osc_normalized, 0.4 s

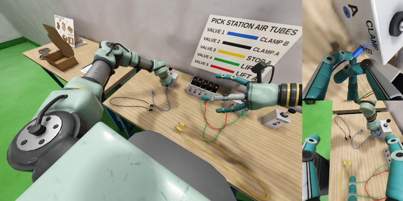R 435 -30 318, 9 81 -58, 83 -38 -40, 142, tips 0 -82 147, 71 41 147, -71 41 147. L 667 240 51, 49 -15 -86, 87 9 48, 16, tips 0 -28 100, 5 -6 145, -11 -5 148. Base. Head 33 52. Camera 88 41 609, 52 33 -79, 54 -84 0

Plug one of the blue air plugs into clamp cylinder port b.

[-0.003, 0.001, 0.001, 0.000, 0.000, 0.000, -1.00, 0.000, 0.000, 0.000, 0.000, 0.000, 0.000, 0.000, 0.000, 0.000, 0.060, -0.002, 0.017, 0.108, 0.008, -0.004, 0.94, 0.000, 0.000, -0.006, 0.049, 0.049, 0.022, 0.000, 0.000, 0.000, -0.002, 0.000, 0.001, 0.000, 0.000]
